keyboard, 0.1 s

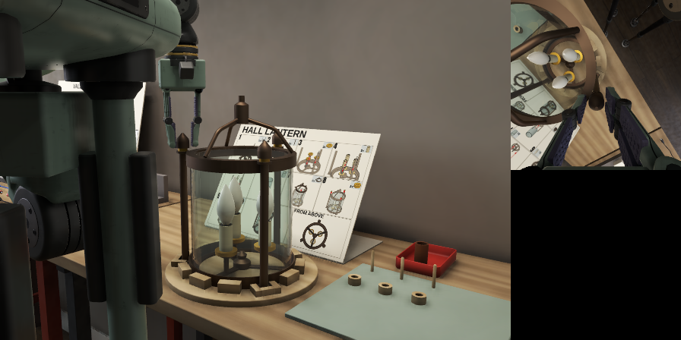R -140 96 901, 0 100 0, -96 0 -26, 31. Base. Camera 367, 0 18 98, 100 0 0

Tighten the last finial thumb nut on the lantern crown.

> q11
